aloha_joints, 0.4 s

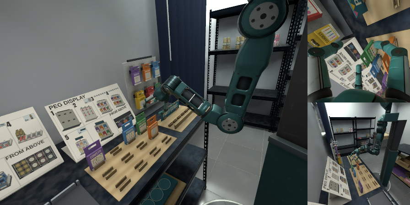R joints -43 2 127 -46 -77 -107, 462 220 143, 54 32 -78, -78 54 -32, 88, tips 0 -53 152, 45 26 152, -46 26 152. Torso joints 693. Base. Camera -236 462 462, 88 -31 -37, -37 -92 -11
[-0.743, 0.039, 2.208, -0.795, -1.348, -1.865, 0.60, 0.000, -0.053, 0.152, 0.045, 0.026, 0.152, -0.046, 0.026, 0.152, 0.693, 0.000, 0.000, 0.000]

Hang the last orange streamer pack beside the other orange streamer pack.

[-1.058, -0.077, 2.310, -1.006, -1.541, -1.700, 0.60, 0.000, -0.053, 0.152, 0.045, 0.025, 0.152, -0.046, 0.027, 0.152, 0.693, 0.000, 0.000, 0.000]
